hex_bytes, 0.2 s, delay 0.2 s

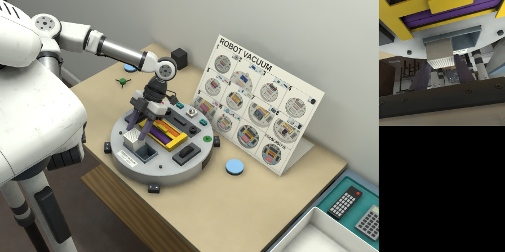R -171 994 939, -44 79 -42, 70 1 -71, 47. Base. Camera 1906, 0 72 70, 100 0 0

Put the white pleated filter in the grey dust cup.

826800833800800800AD6800800800
